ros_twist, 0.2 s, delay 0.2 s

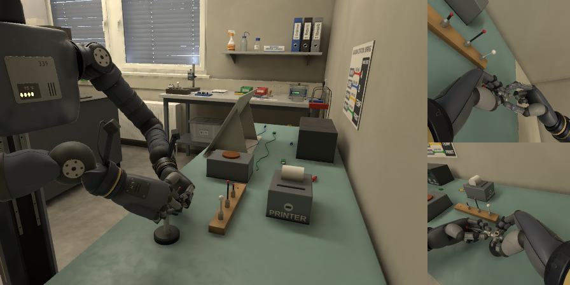R 531 -15 933, -15 60 -78, 97 24 0, 19, tips 15 29 124, 23 63 125, 6 63 125, -10 43 56, -22 42 50. L 523 21 929, 24 -97 0, -89 -22 40, 4, tips 16 -38 124, 24 -58 125, 6 -56 125, -10 -41 57, -21 -40 52. Camera 853 -439 1244, -41 86 -29, 90 44 2

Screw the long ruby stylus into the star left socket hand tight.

right_twist: {linear: {x: 0.000, y: 0.000, z: 0.000}, angular: {x: 0.00, y: 0.00, z: 0.00}}
right_gripper: {position: 0.004}
right_thumb: {thumb_x: 0.000, thumb_y: 0.000, thumb_z: 0.000}
right_index: {index_x: 0.000, index_y: 0.000, index_z: 0.000}
right_middle: {middle_x: 0.000, middle_y: 0.000, middle_z: 0.000}
right_ring: {ring_x: 0.000, ring_y: 0.000, ring_z: 0.000}
right_little: {little_x: 0.000, little_y: 0.000, little_z: 0.000}
left_twist: {linear: {x: 0.007, y: -0.002, z: 0.003}, angular: {x: -0.25, y: 0.90, z: 0.01}}
left_gripper: {position: 0.007}
left_thumb: {thumb_x: 0.000, thumb_y: 0.026, thumb_z: 0.005}
left_index: {index_x: 0.006, index_y: -0.025, index_z: 0.006}
left_middle: {middle_x: 0.000, middle_y: -0.020, middle_z: 0.006}
left_ring: {ring_x: 0.000, ring_y: 0.000, ring_z: 0.006}
left_little: {little_x: 0.000, little_y: 0.000, little_z: 0.000}
